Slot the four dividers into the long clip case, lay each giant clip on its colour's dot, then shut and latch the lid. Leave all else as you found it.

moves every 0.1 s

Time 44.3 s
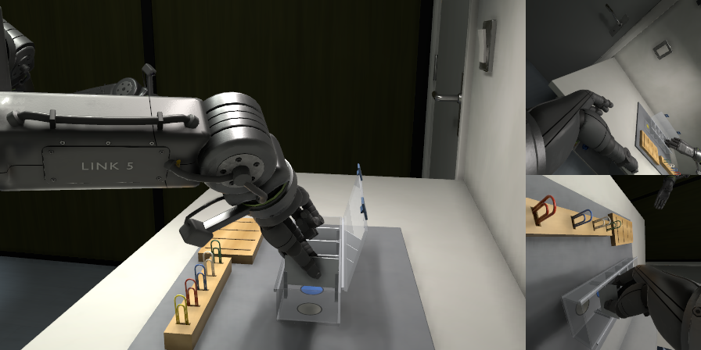C514 R510562388558581498487512599000t513535604i521546604m505542604r491536548l482535543e419514352 L458541523526509404413460473081t513510603i518411604m503411605r489410602l476412586e353542573

R499526501
Rt504533480
hold
hold
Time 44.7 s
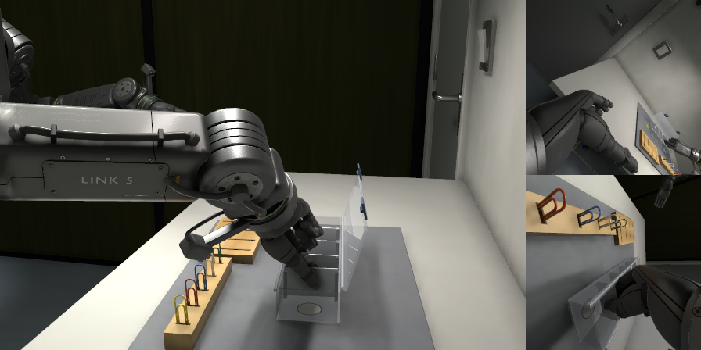C514 R510564388558582499488510599000t513535604i518546604m504542604r491536547l482535543e419515353 L457541523526509404413460473081t513510603i518411604m503411605r489410602l476412586e353542573

hold
hold
R500513501498499505500
R501509500499499511500
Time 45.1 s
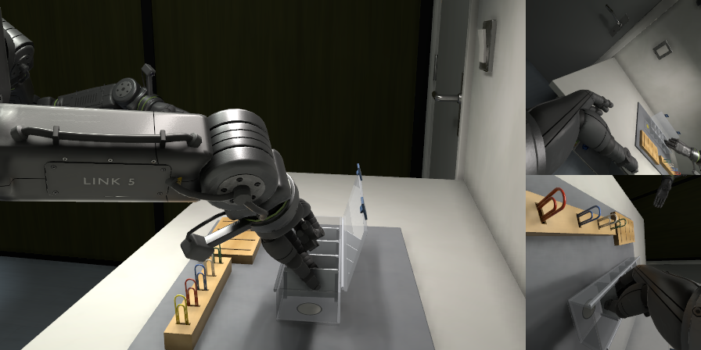C514 R510564388556583499488509599000t513535604i518546604m504542604r491536547l482535543e420515353 L457541523526509404413460473081t513510603i518411604m503411605r489410602l476412586e353542573

R502507500500499515500
R502506501500499515500
R501509501500499511500
R500514501
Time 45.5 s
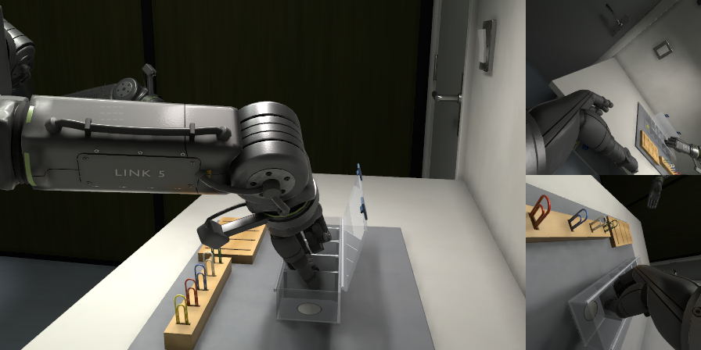C514 R511565388543590501486506599000t513535604i519546604m504542603r491536547l482535543e426514360 L458541523526509404413459473081t513510603i518411604m503411605r489410602l476412586e353542573

R499515501
hold
hold
hold
R500510500t502518492i499493497m500493496
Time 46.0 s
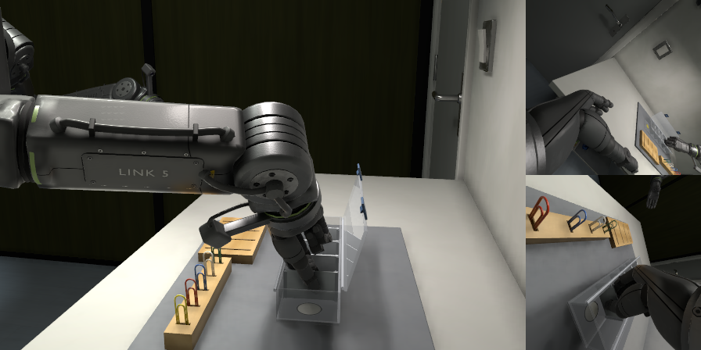C514 R510565388541591501486505599000t512535604i519546604m504542603r491536547l482535543e426515361 L457541523526509404413460473081t513510603i518411604m503411605r489410602l476412586e353542573

R500506500t499500500i500500501m500499500
R500503500t500499500i500501500m500501500
R499500500t500499500i500502500m500502501
R499496500t500500499i500503499m500503500
